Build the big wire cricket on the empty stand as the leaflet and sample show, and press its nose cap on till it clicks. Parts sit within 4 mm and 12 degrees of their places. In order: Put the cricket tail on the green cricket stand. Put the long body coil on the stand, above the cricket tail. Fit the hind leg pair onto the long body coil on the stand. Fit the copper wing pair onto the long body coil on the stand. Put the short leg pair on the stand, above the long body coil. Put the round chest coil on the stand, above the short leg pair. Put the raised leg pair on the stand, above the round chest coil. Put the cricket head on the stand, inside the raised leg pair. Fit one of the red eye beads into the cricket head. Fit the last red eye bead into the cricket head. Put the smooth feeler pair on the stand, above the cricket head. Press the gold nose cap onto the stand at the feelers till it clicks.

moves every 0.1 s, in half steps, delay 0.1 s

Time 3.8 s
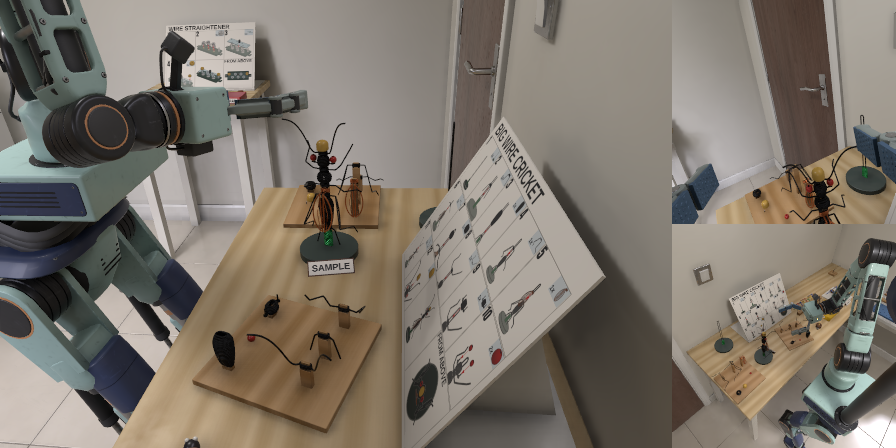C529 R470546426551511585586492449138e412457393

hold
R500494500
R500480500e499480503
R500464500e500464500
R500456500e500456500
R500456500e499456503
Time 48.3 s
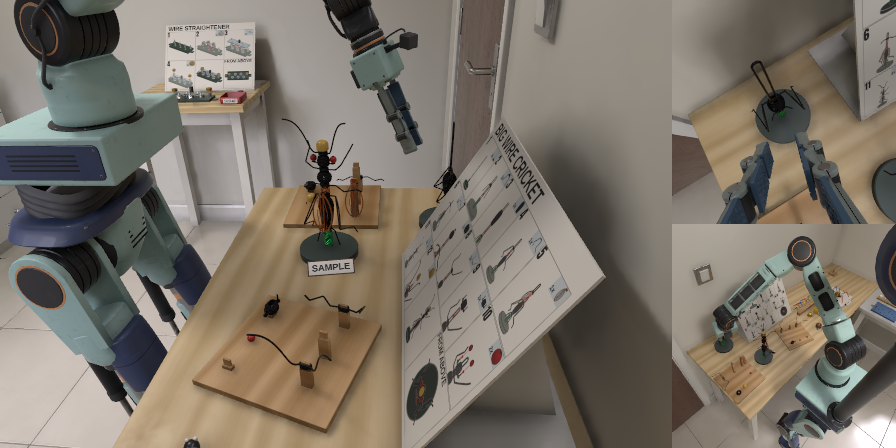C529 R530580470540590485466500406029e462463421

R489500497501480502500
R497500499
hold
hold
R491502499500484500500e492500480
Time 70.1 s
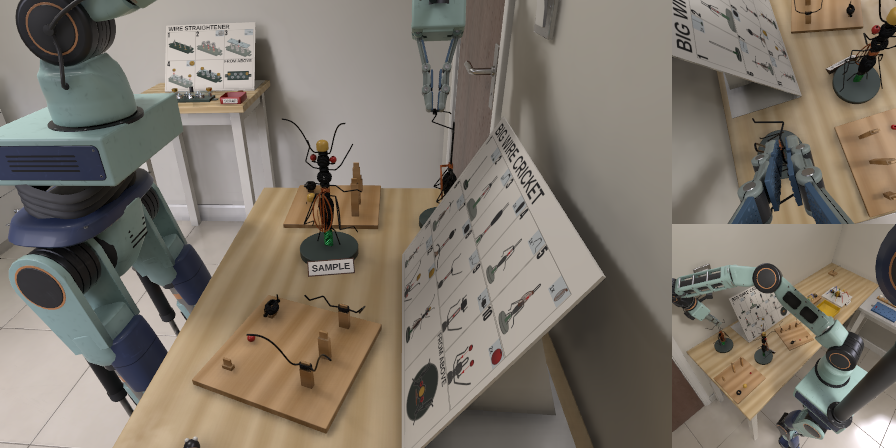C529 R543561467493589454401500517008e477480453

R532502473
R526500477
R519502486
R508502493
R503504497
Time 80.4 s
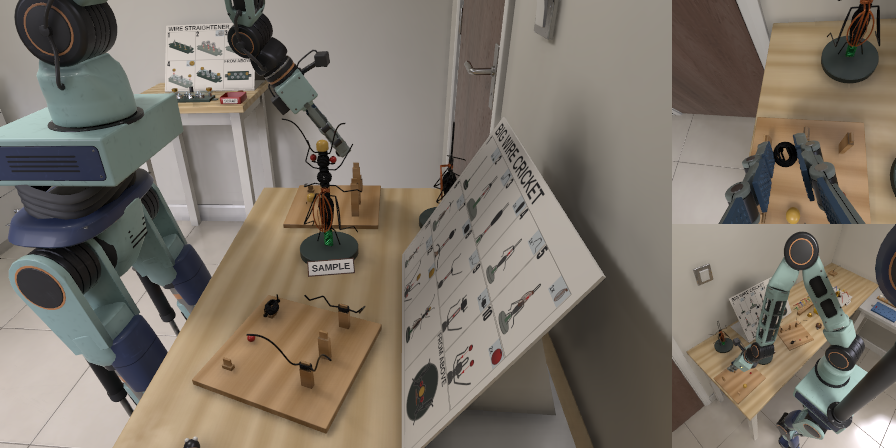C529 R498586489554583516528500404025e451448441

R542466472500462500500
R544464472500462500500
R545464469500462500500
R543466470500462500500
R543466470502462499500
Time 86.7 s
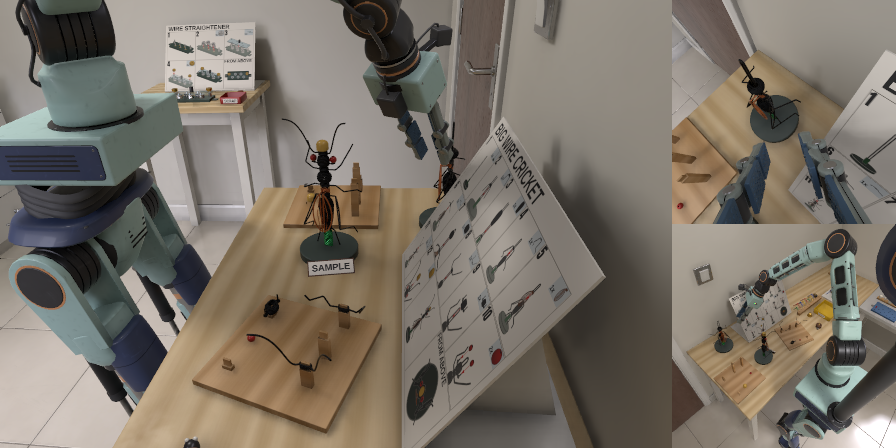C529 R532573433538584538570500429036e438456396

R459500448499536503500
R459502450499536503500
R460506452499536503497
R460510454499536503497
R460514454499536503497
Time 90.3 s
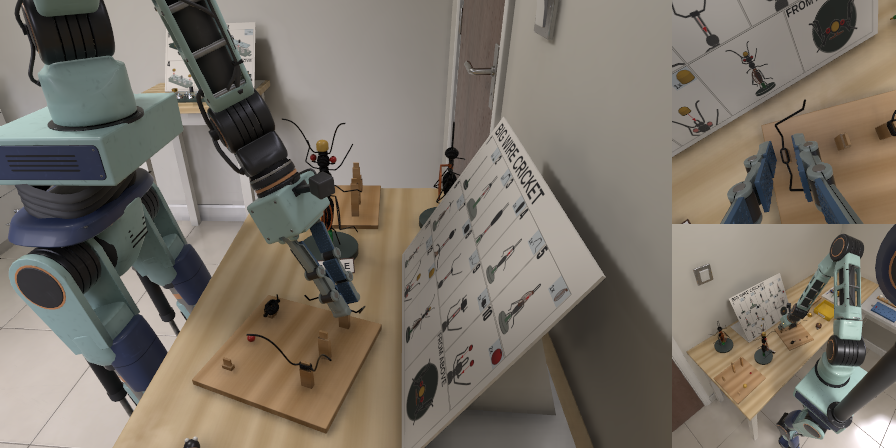C529 R495608385542588480458499409009e438463388

R500500500
hold
R500498500
R500492500
R500488500
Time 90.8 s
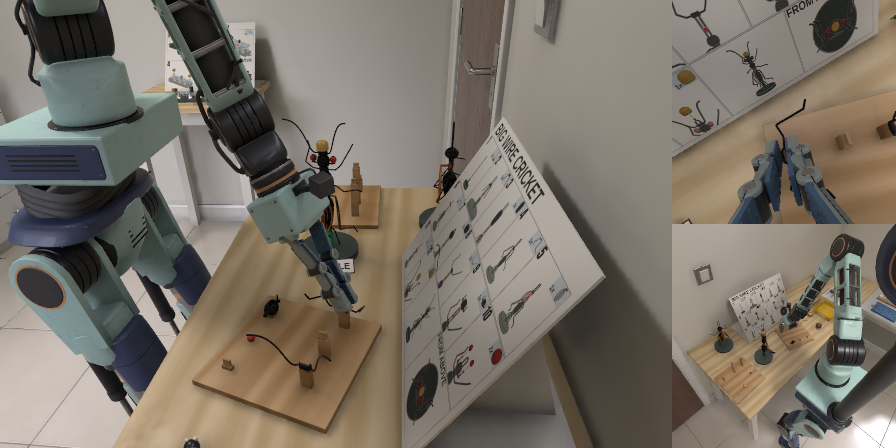C529 R495607385542588480458500409008e437462388

R500484500
R500484500
R500486500
R500490500
hold
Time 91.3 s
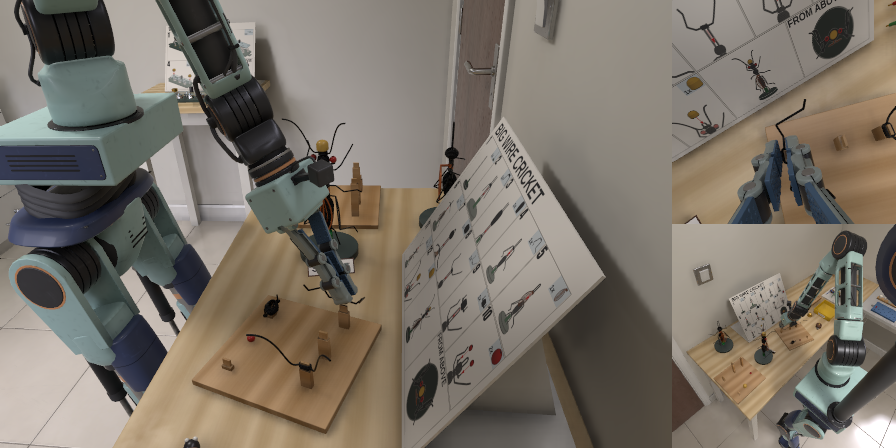C529 R495603385542588480458500409008e436459391

hold
hold
R501486502500496500500
R504470507500492500500
R511454522500482500500
R519448534500470500500
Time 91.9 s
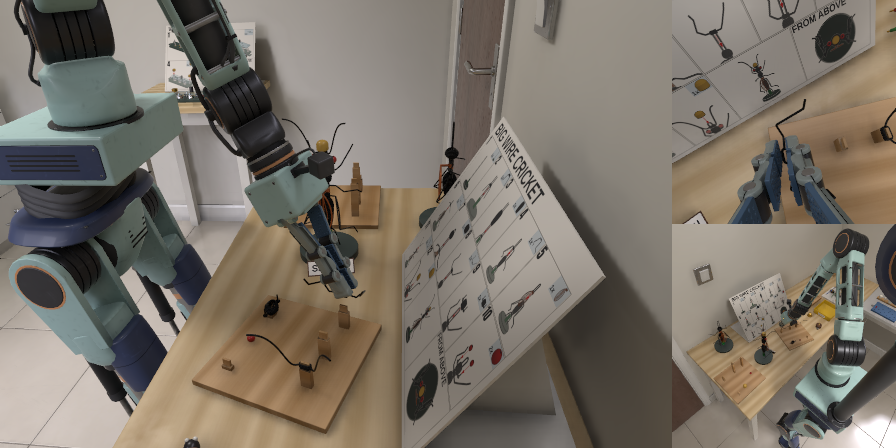C529 R496599387543588482462500407008e433454395

R520450538500464500500
R520454538502462499500
R522456537502462499500
R521460535500462500500
R522464537500462500500
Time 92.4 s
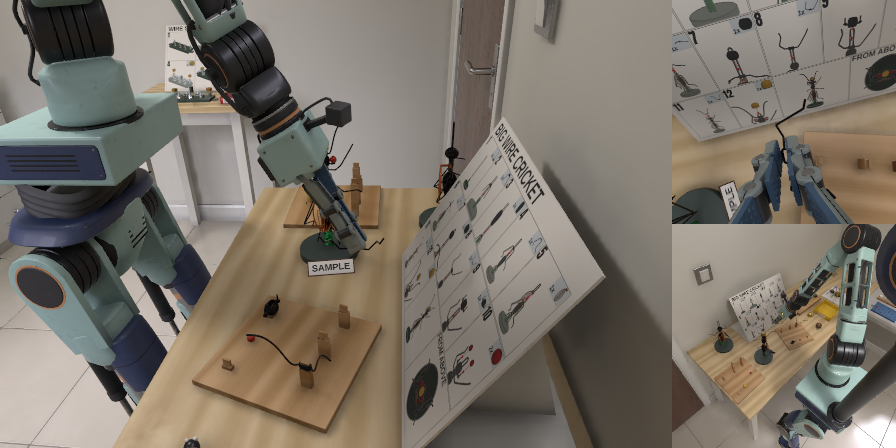C529 R501586397547588497495500400008e426447400

R520466538502462499500
R520468538502462499500
R522472537502462499500
R522474537500462500500
R520474538500462500500
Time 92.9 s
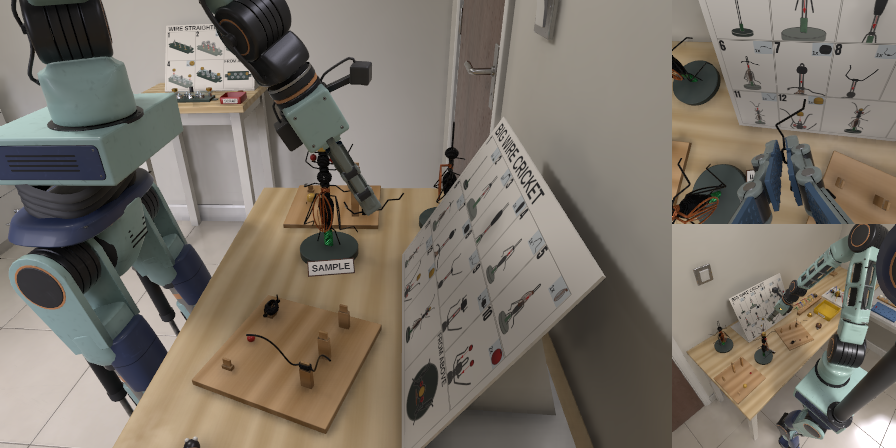C529 R507577407544589514530500405008e422446400

R522472537502462499500e494512481
R522474537502464499500e497514478
R521474535502462499500
R520474538500462500500
R520474538500462500500
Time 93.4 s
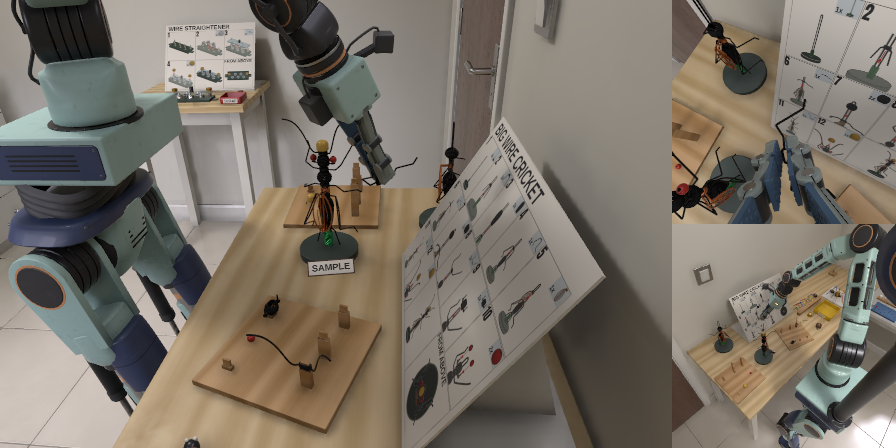C529 R513570417537588529562500421008e423448396

R523474541500462500500
R523474541502464499500
R524474543502464499500
R525478547500462500500
R528482550500462500500
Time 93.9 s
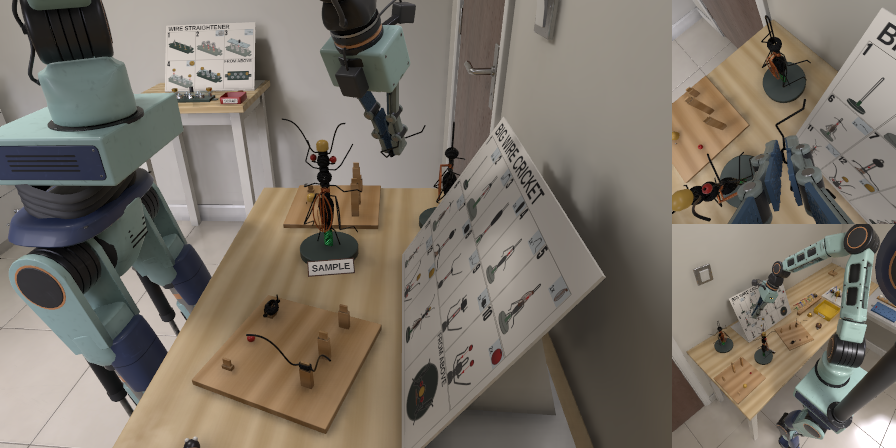C529 R519562428525588540585500447008e430452395

R531488553500462500500e546532494
R534492554502464499500
R536498556502468499500
R534502550499472498500
R526504538499484498500
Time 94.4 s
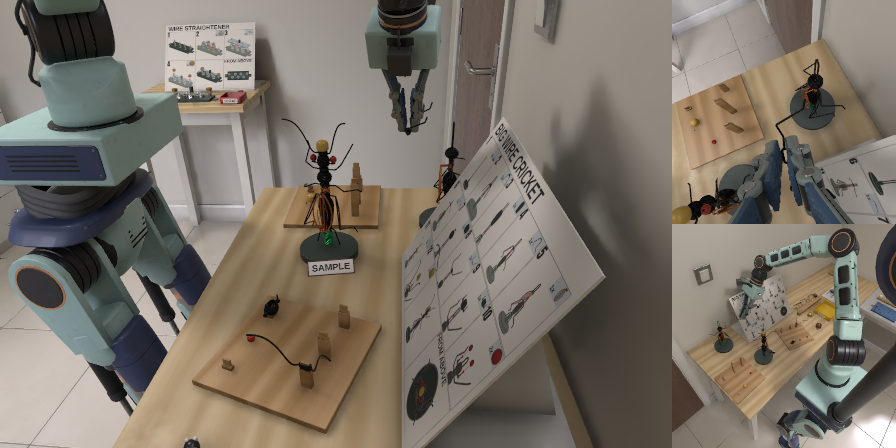C529 R527560442510588546598500478008e444461396

R518504524
hold
R503500503500500500500
hold
hold
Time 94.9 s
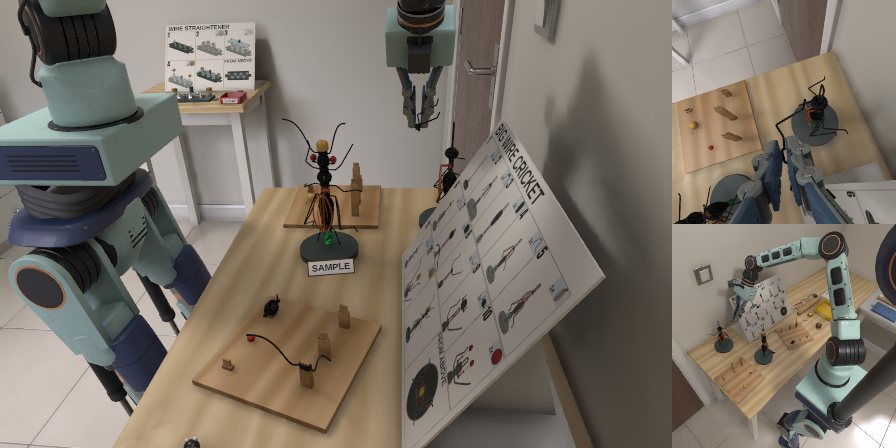C529 R531561446508588546599500483008e447462397

R508500506
R519500513
R528500523
R534500527
R536500529497498499500
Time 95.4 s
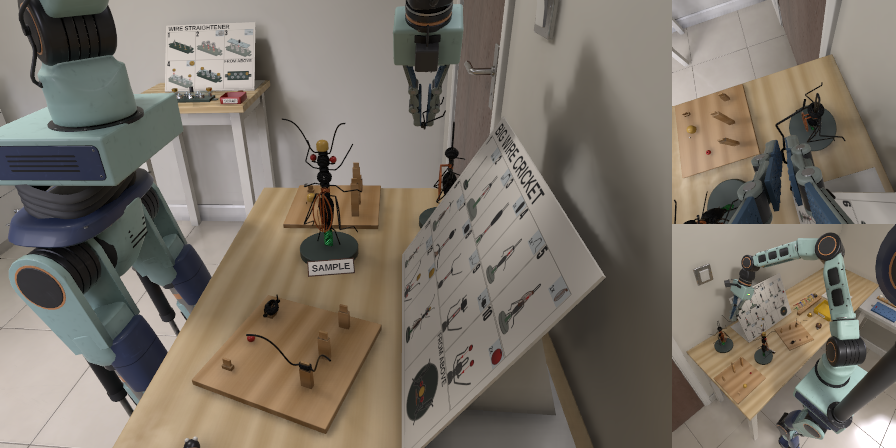C529 R535561450508588546599500483008e452465400

R536500529
R537500530
R536502529e531522518
R534502527e529522518
R531500526e525518519
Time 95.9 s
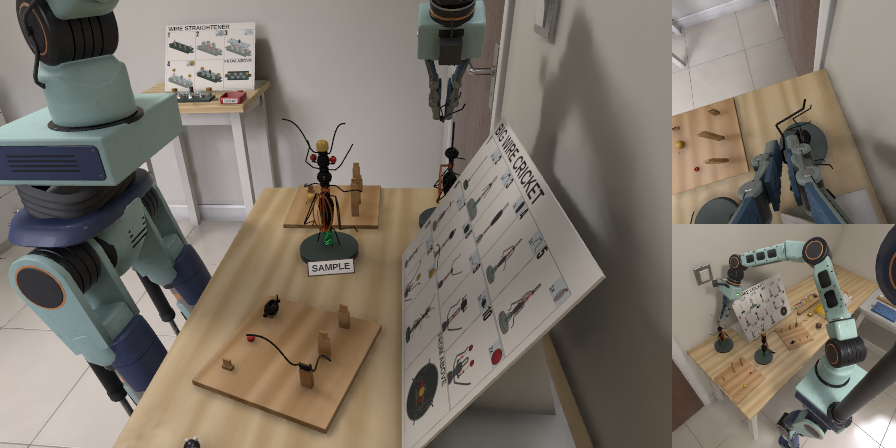C529 R545561458507589546599500484008e460470406

R525500519e519514515
R516500512
R506502505
R503504501
R500508500
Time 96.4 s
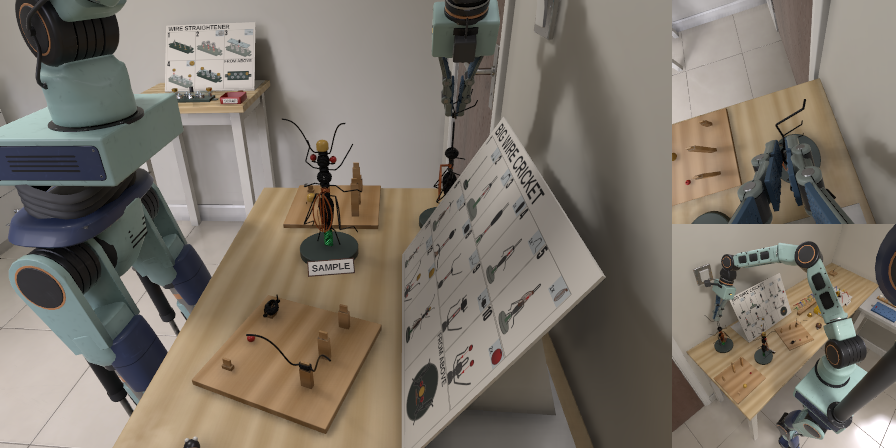C529 R550561461508589546599500484008e463472408

R500512500
R500514500
R500512500
R500508500
R500506500
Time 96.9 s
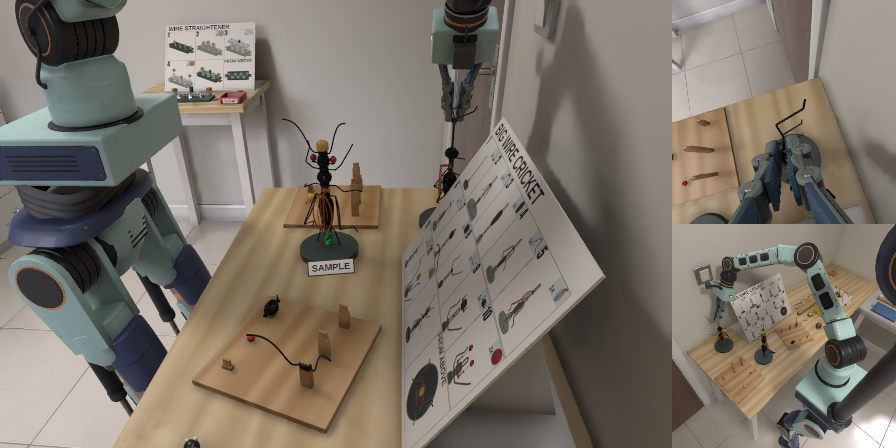C529 R550564461508589546599499484008e464473408

hold
hold
R500512500
R500526500501500502500
R500540500
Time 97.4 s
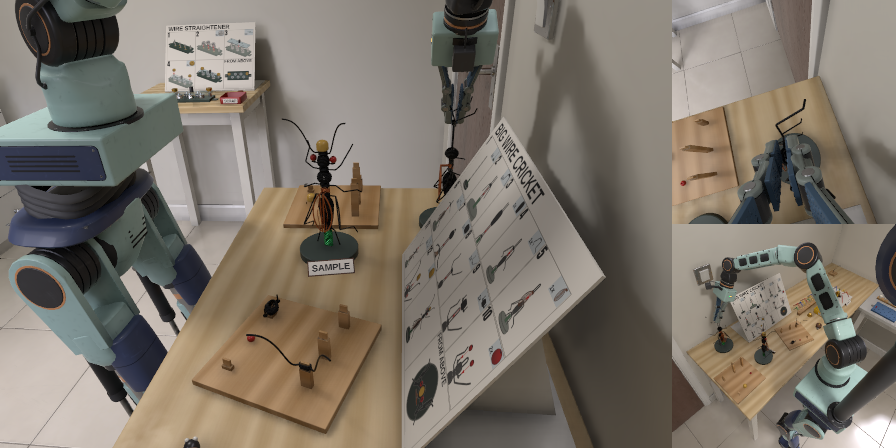C529 R550566461508589545599499484008e465475408

R500544500
R499536503
R498524501498500501511
R500512500498500501500
hold
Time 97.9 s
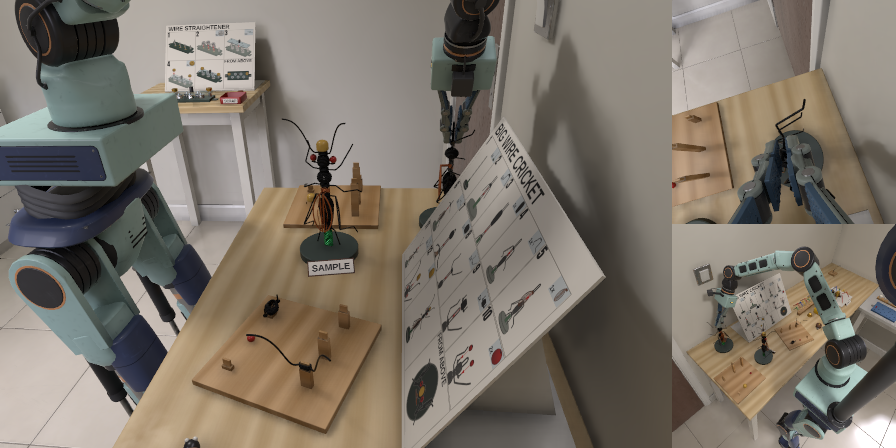C529 R550575461507589545599501484014e467478408

hold
R500498500
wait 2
R500500500
hold
R500498500
R498486494
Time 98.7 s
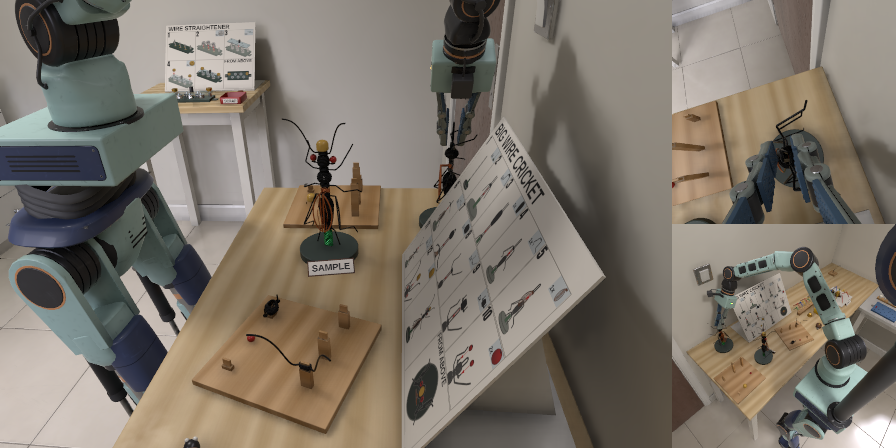C529 R550575461507589545599500484019e467478408

R498472488e488490489
R497460482
R495456476
R486464462500502500500
R472478450500502500503
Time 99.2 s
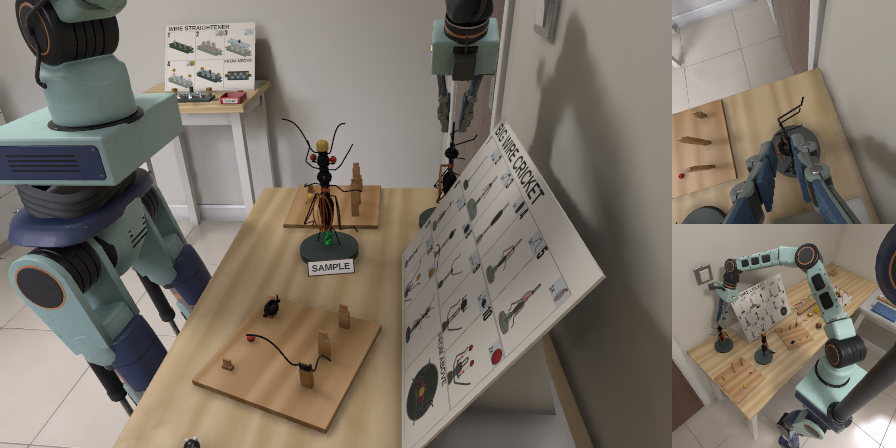C529 R548565456508589545599500483019e462473405

R450504440500504500500
R432524437502506499506
R422534438503506501500e440480448
R420534439501506502503e441484451
R422532438501506502500e441484458
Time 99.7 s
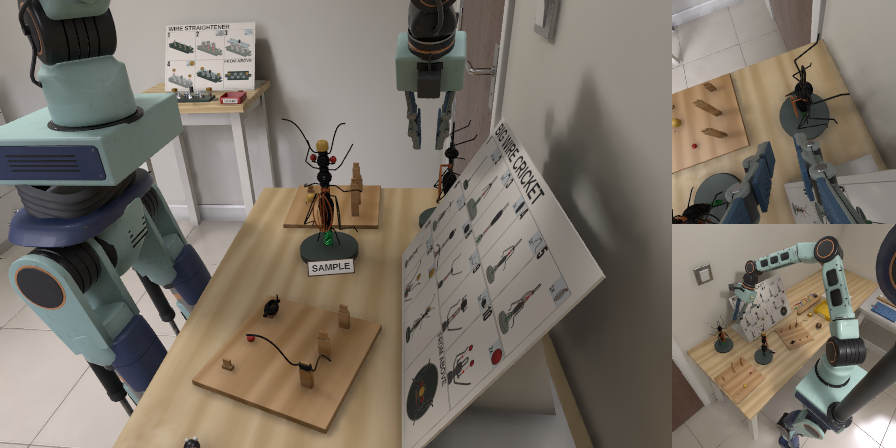C529 R530571439510589545598500478028e448467393

R422534436501508502503e440486462
R420534437501508502500e440490462
R420534439500508500503e441492464
R422534438500508500500e442494468
R422534436501508502503e441498470
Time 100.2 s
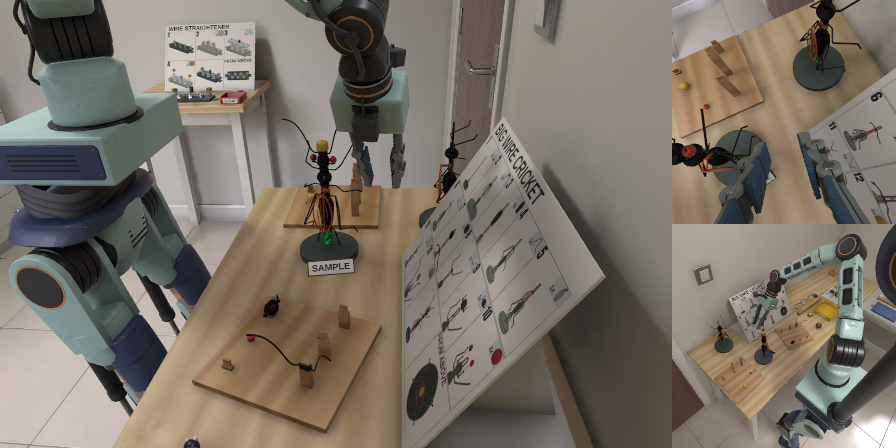C529 R509580422514588545596499471034e431464383

R422534436501508502500e441502470
R420534439499508503503e441504470
R420534439498506501500e439506473
R420534439500506500503
R420534437501508502500
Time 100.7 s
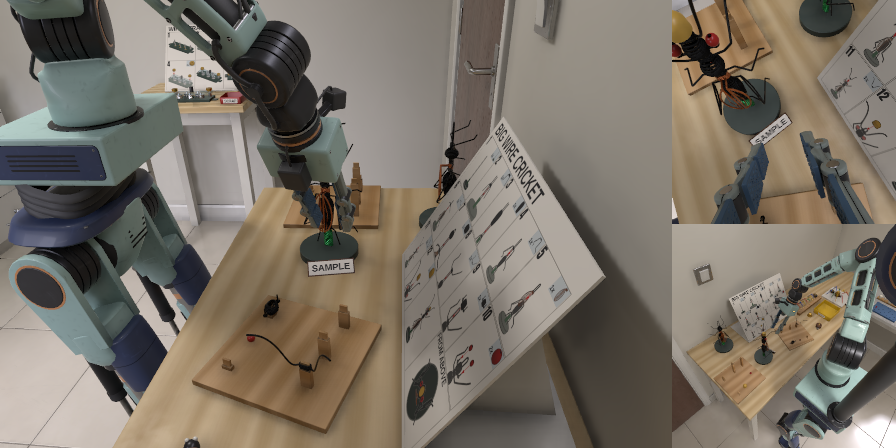C529 R488589406518588544593499464043e413465375

R422534438501508502500
R423534440501506502500
R428534443500504500503
R443538459500504500500
R461544475e480526481
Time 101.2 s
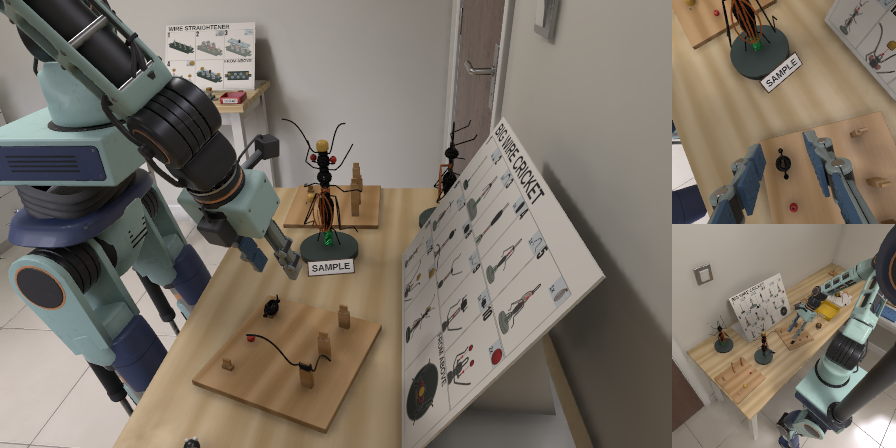C529 R469598391520588543591500458046e399470370

R482538491499502503500e497524484
R496528499
R501514502
hold
hold
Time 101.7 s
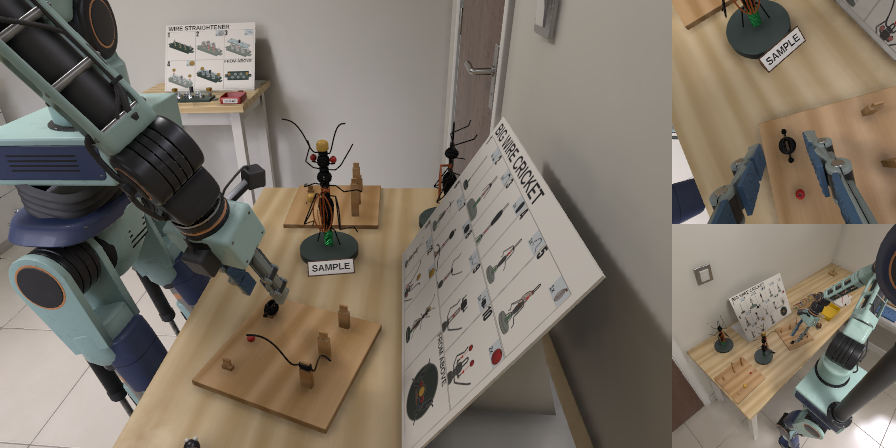C529 R466605390520588543591500457046e399474367

R503508503
R506520506
R507530508500498500500
R505532509
R504526507
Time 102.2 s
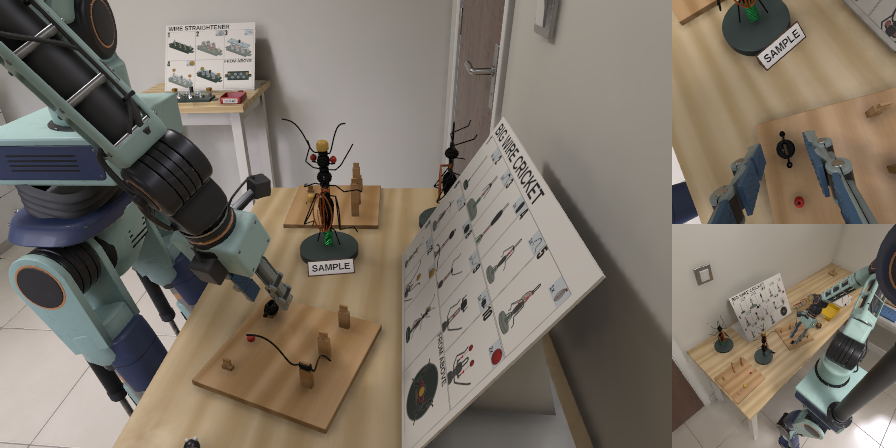C529 R468610391519588543591500458046e402478365

R502518506
R501508502
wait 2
R500500500500500500460
R500500500500500500460
R500500500500500500460
hold
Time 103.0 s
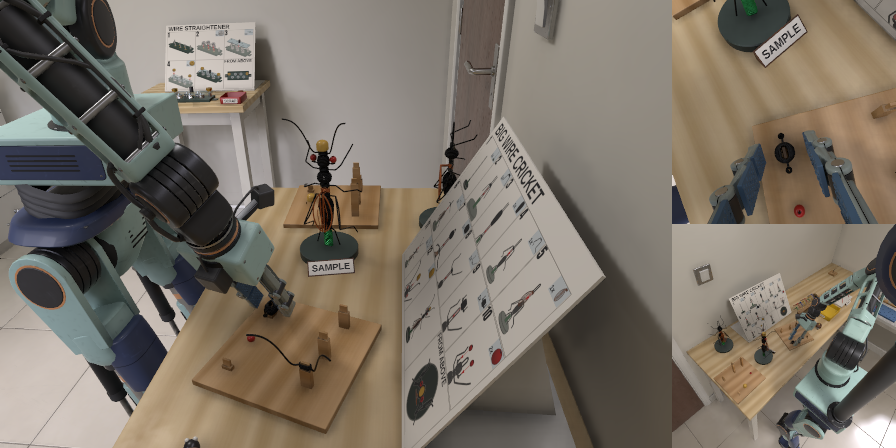C529 R468613392519588543591500458046e404479365

hold
hold
R500500500500500500463
hold
hold
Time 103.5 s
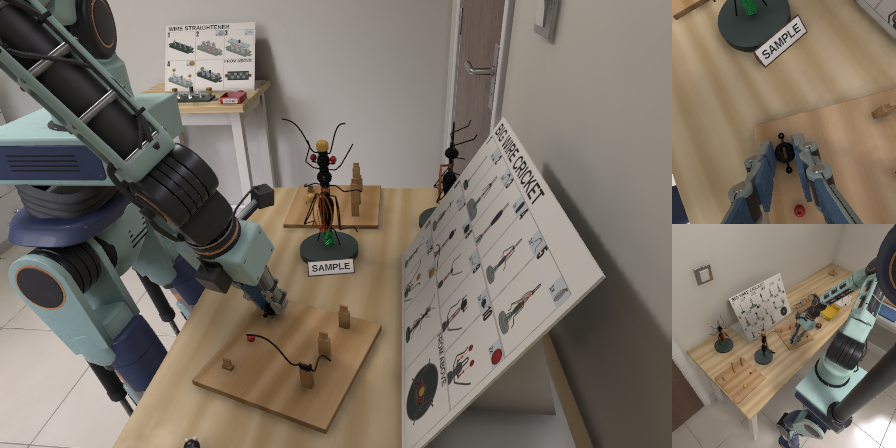C529 R468613392519588543591500458021e404479365

hold
R500498500
R500492500
R500488500
R500484500
R501484502
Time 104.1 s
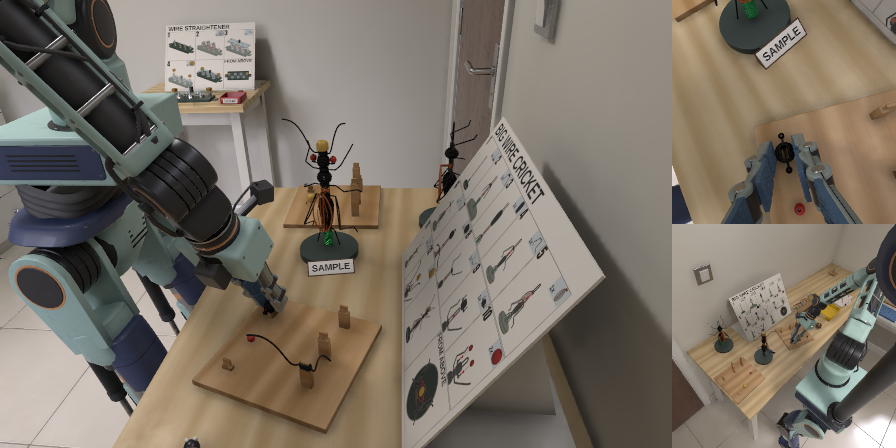C529 R468610392519588543591500458021e403477365

R501486502
R500490500
hold
hold
hold
R503486501
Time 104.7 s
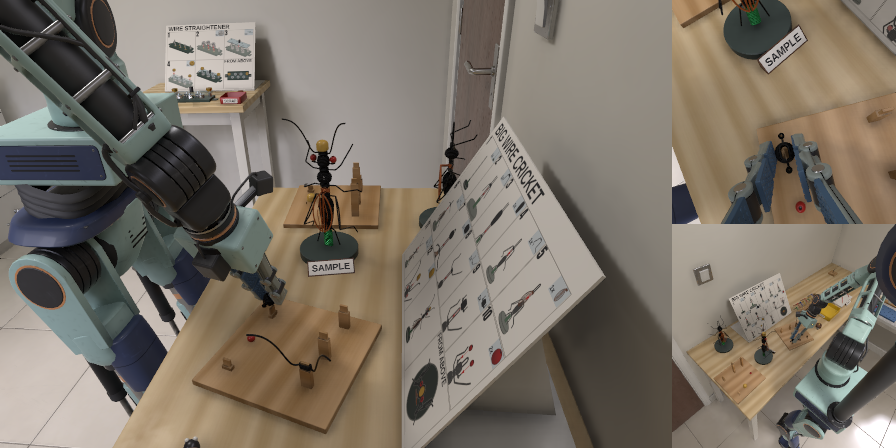C529 R468608392519588543591500458021e402476366

R508470504
R528462516e509476514
R551460530500496500500e528480516
R569460541500494500500e548480519
R580456548500492500500e557482522
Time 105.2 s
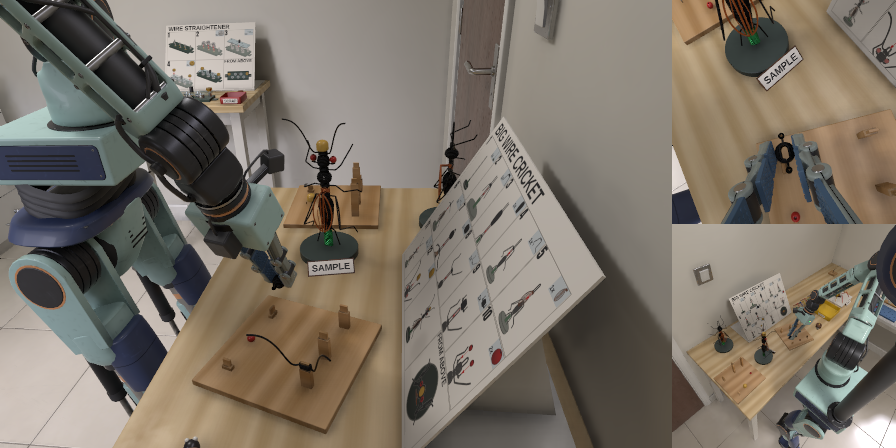C529 R476600397519588543592500460021e408470371

R581454550500492500500
R577452552499490498500
R574448550501490497500
R572444549502490499500
R570442549502490499500
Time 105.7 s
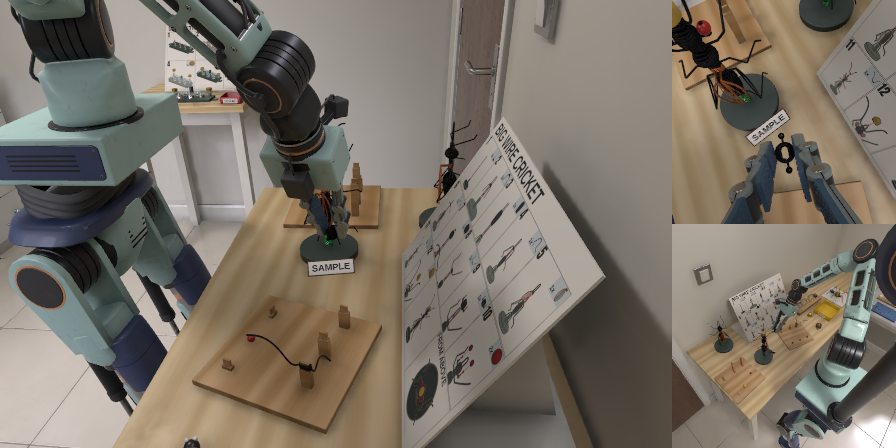C529 R496586410515588544595500468021e423465378

R569442552500490500500e540490527
R569440552500490500500
R567440553499490498500
R562442558501490497500
R558446566502490499500
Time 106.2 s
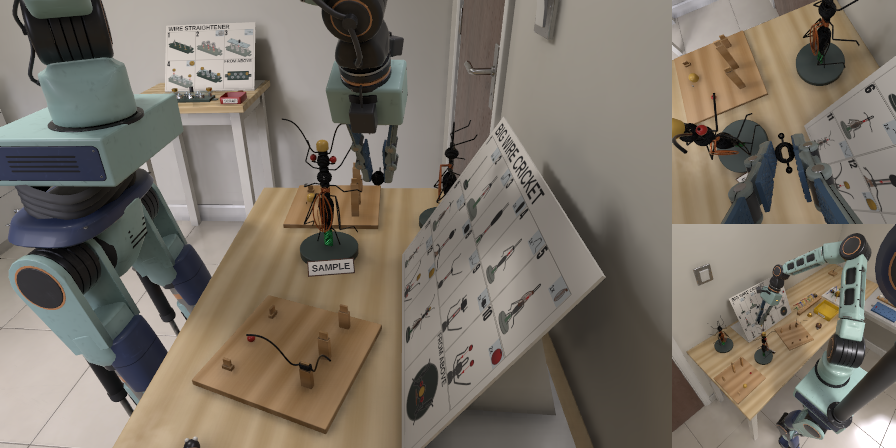C529 R515570424511589545597500477021e434462387

R551450570500492500500e539496532
R546456574500494500500
R539472563501496497500
R537486551
R532496534
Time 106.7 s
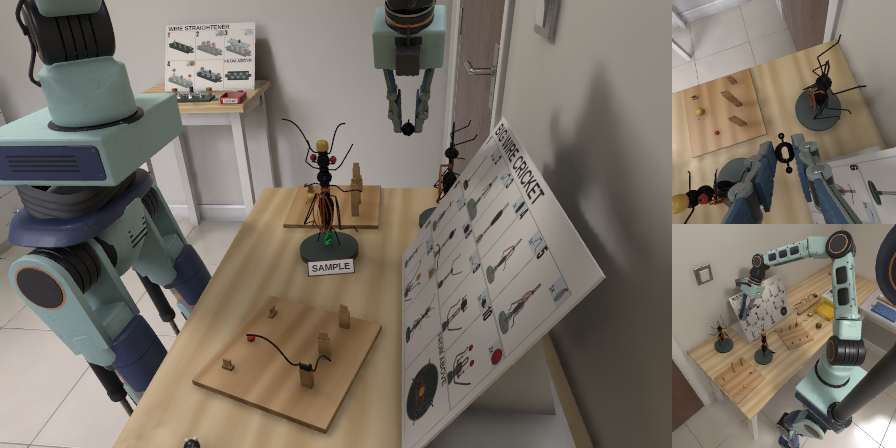C529 R527560442508588546599500484021e444461395

R521502521500500500500
hold
R503502501
hold
hold
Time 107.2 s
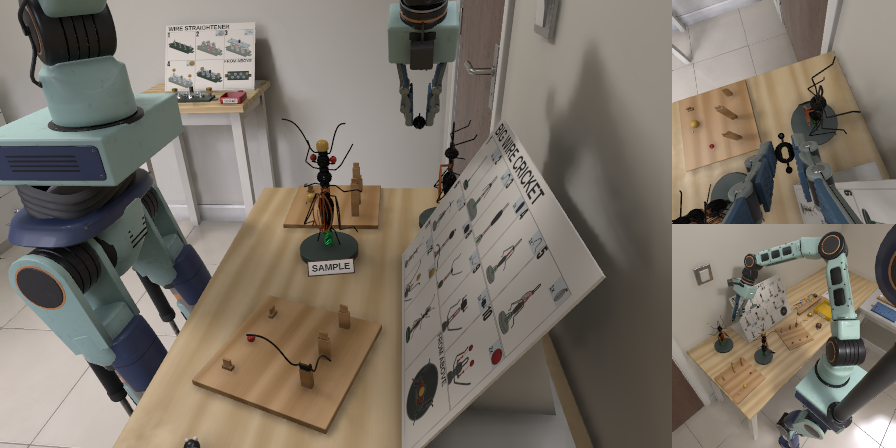C529 R531560446508588546599500484021e447463397

R508500506
R517500514
R528502523498498501500
R534502527
R536502529
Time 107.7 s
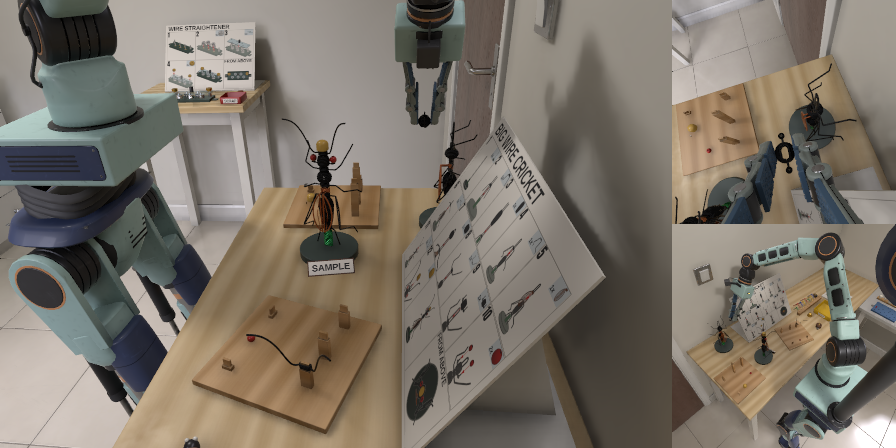C529 R536560449507589546599500485021e452465400

R536502527
R536500527
R536502529497498499500
R534502527e529522518
R529500527
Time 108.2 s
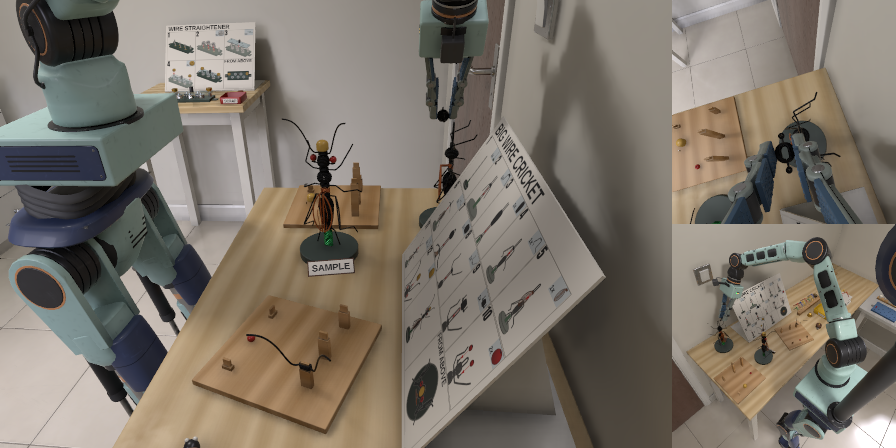C529 R545560457506589545599500486021e461470406

R522500518
R516502512
R508504506
R503504501
R500508500
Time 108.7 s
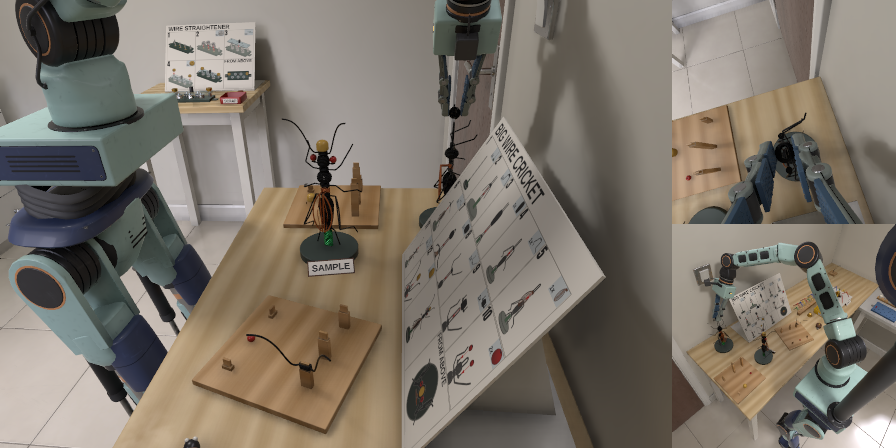C529 R550561461507589545599500485021e464473408

R499512498
R500514500
R500512500
hold
R500502500
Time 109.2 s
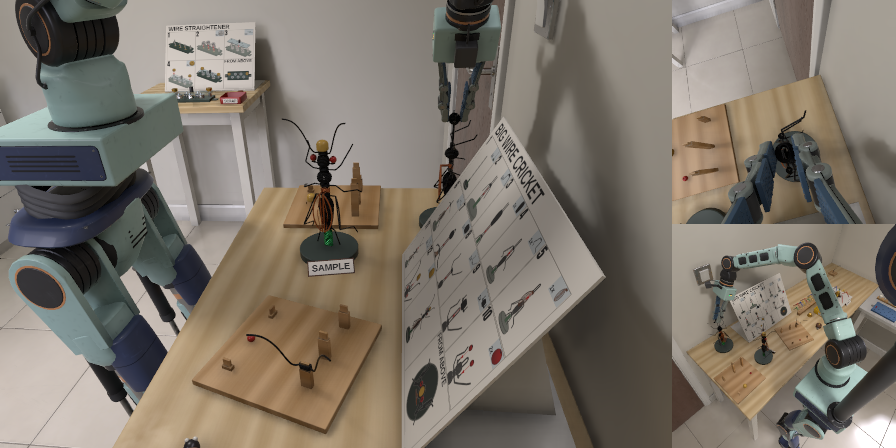C529 R550564461507589545599500485021e464474408

hold
hold
R500510500
R500520500
R500530500
R500532500
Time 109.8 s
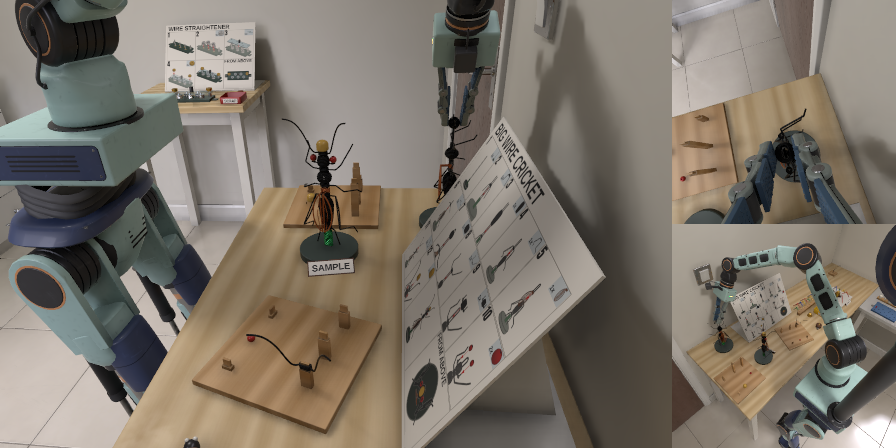C529 R550567460507589545599500485021e465475408

R500528500
R500518500500500500511
R500510500
hold
hold
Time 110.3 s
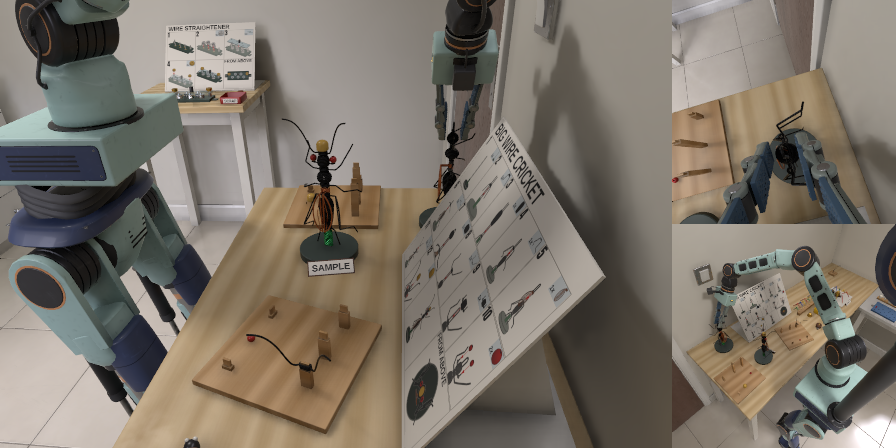C529 R550572460507589545599500485032e466477408

hold
hold
R499486496
R499472490
R497460482
R494456481503504501500
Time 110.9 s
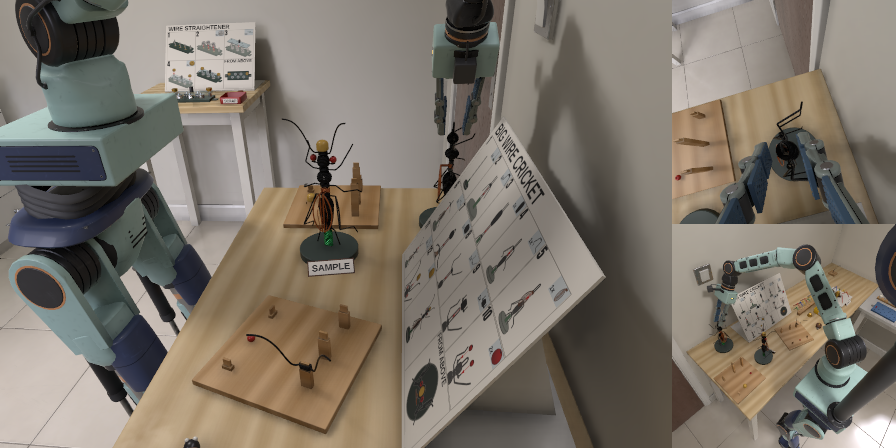C529 R549567458507589545599500486032e464475407

R478462484503516501500e463462482
R457476490502526499500e445444479
R441490499502532499500e437434486
R437504507502536499500e437436499
R441514512502536499500
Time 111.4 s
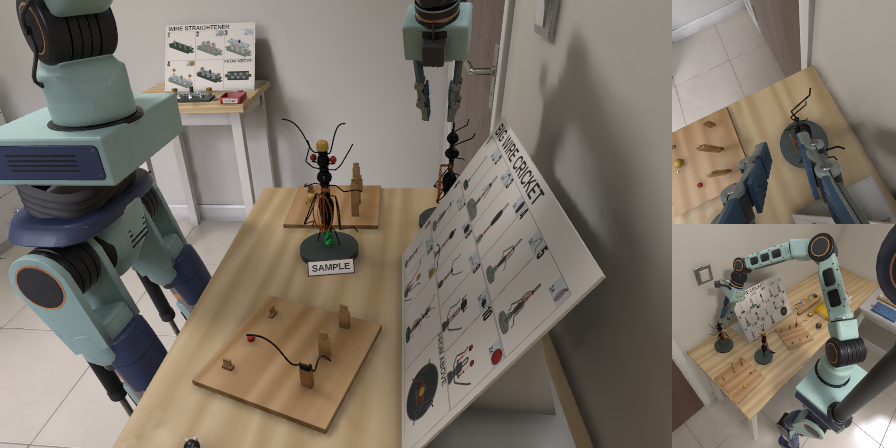C529 R538562457518588543592500462032e450460404

R443516513503536501497
R448520516503536501500
R453524517502536499500
R458526519502536499500
R460528521502534499500
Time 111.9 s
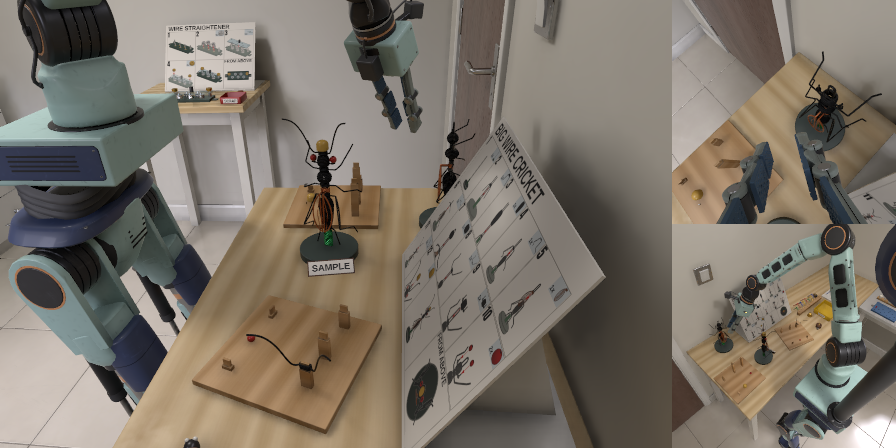C529 R524568461533587536574500433029e440448412

R463530522501534497500
R465530523501536497500
R467530523502536499500
R467530523502536499500
R467530523499536498500
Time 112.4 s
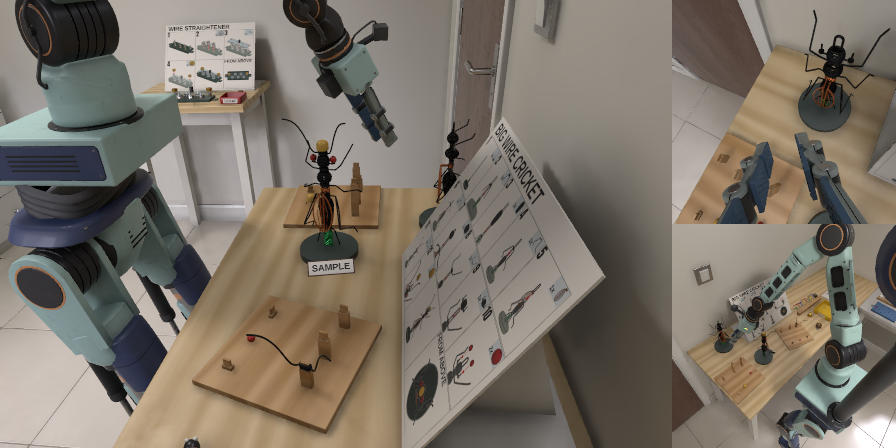C529 R515576467544586525548501412029e441443428

R465530523499536498497
R465530523499536498500
R465532521499538498500
R462534520499536498500
R459534517499536498500
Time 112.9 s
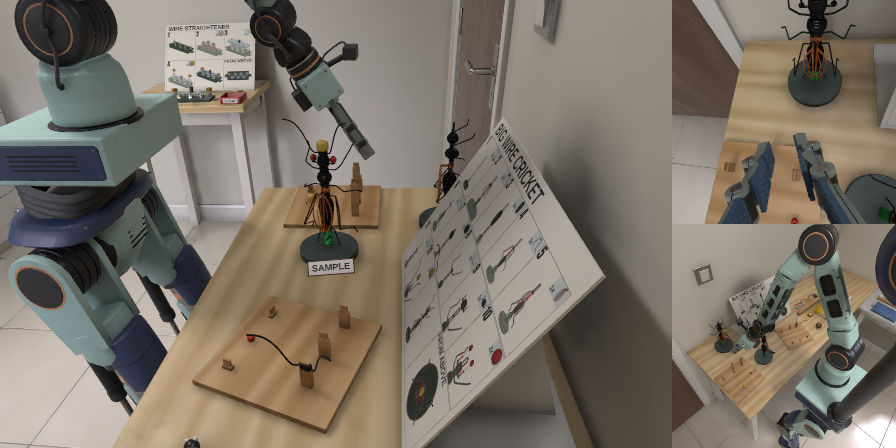C529 R505585473552585509515501401026e445443447

R456534514499536498500
R452534513499536498500
R451536511499536498500
R448538508499536498500
R442540503499536498500e529538560
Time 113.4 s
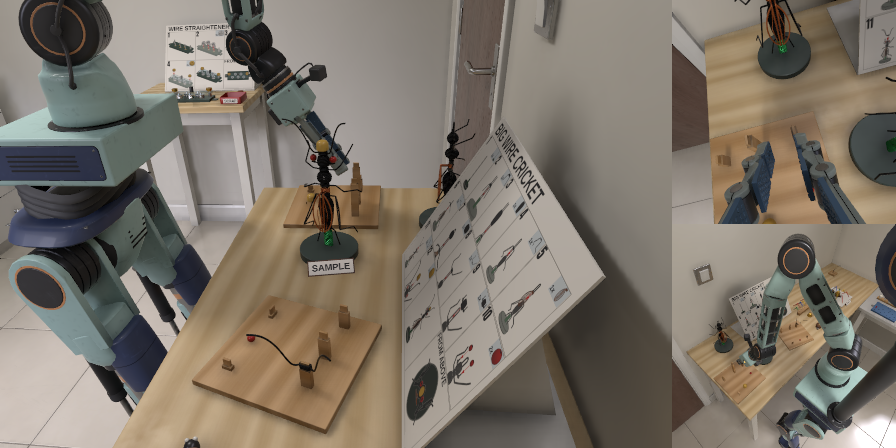C529 R492594476554584490481501402026e452450461

R441540499499534498500e532542555
R453546498497524499500e556560518
R472550496498514501500e576576476
R490542495e563564466
R499526498e537540476
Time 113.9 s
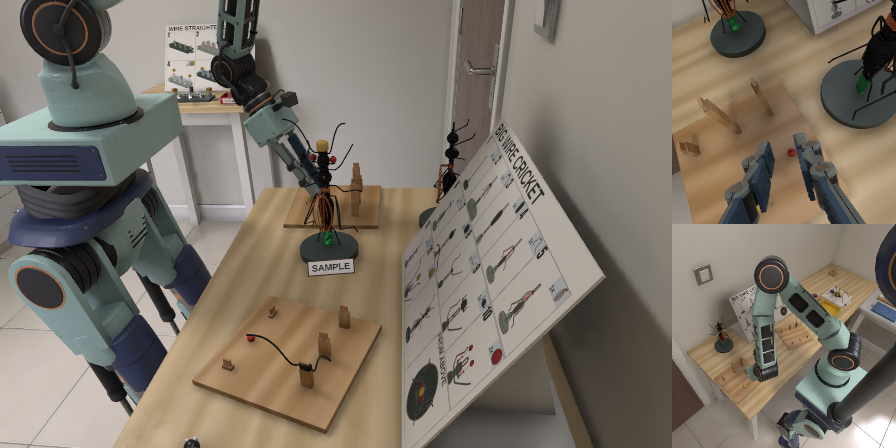C529 R482606475552583479462500407026e466466464

R500512500
hold
hold
R502500499
R502502499
R503510497
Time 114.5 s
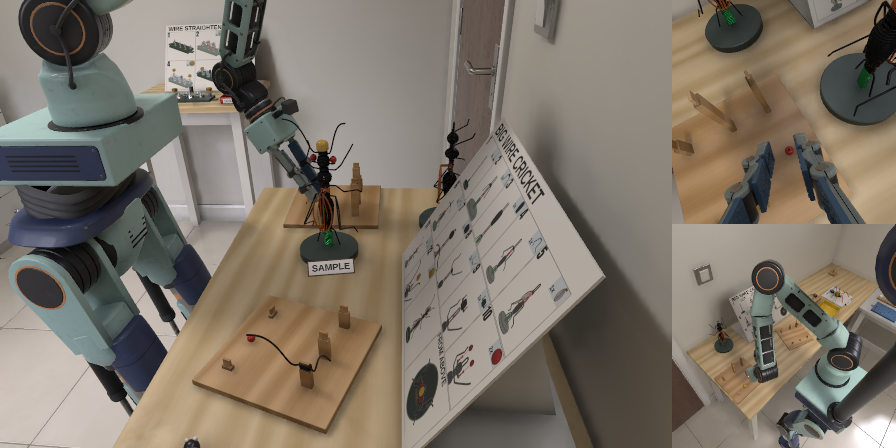C529 R482607475552583479463500407026e468469463

R505520494e521526487
R508528493e528538481
R510532493e526540483
R508526493
R507518496
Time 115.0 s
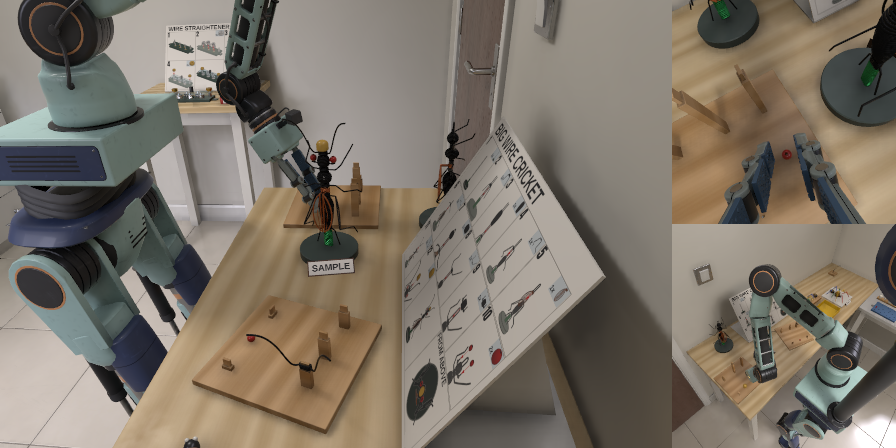C529 R484614474552583479463500407026e474477460

R504510499
hold
hold
R498498501500500500474
Re505504490
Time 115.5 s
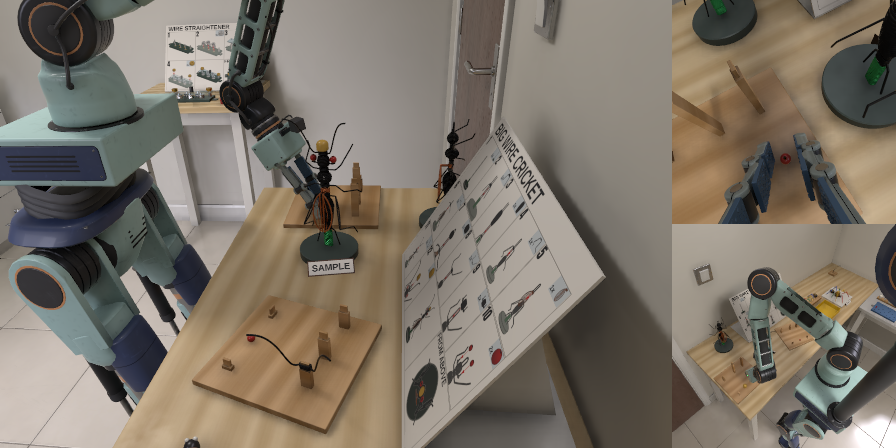C529 R485615473552583479463500407026e475478460

hold
Re506508486
hold
hold
hold
